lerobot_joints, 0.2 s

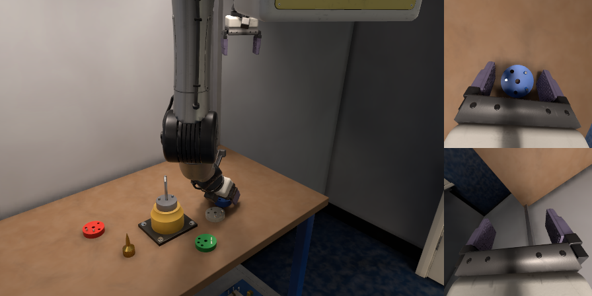R joints 81 14 -100 98 -101 80 -94, 460 18 438, 0 0 -100, 0 100 0, 94. L joints -19 5 -16 74 46 -24 116, 263 113 27, 47 -44 -77, -69 -73 0, 78. Torso joints 732. Base. Camera -655 354 647, 87 -22 -43, -24 -97 2
{"right_j1.pos": 80.8, "right_j2.pos": 14.4, "right_j3.pos": -99.7, "right_j4.pos": 98.3, "right_j5.pos": -100.7, "right_j6.pos": 79.6, "right_j7.pos": -94.3, "right_grip.pos": 100, "left_j1.pos": -18.8, "left_j2.pos": 5.3, "left_j3.pos": -15.9, "left_j4.pos": 73.5, "left_j5.pos": 45.6, "left_j6.pos": -23.7, "left_j7.pos": 115.9, "left_grip.pos": 83, "t1.pos": 731.8, "forward.pos": 0.0, "left.pos": 0.0, "turn_left.pos": 0.0}

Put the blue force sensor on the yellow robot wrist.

{"right_j1.pos": 80.8, "right_j2.pos": 14.4, "right_j3.pos": -99.7, "right_j4.pos": 98.3, "right_j5.pos": -100.7, "right_j6.pos": 79.6, "right_j7.pos": -94.3, "right_grip.pos": 100, "left_j1.pos": -18.3, "left_j2.pos": 5.6, "left_j3.pos": -16.4, "left_j4.pos": 72.4, "left_j5.pos": 46.7, "left_j6.pos": -23.0, "left_j7.pos": 115.2, "left_grip.pos": 50, "t1.pos": 731.8, "forward.pos": -0.1, "left.pos": 0.2, "turn_left.pos": 0.0}
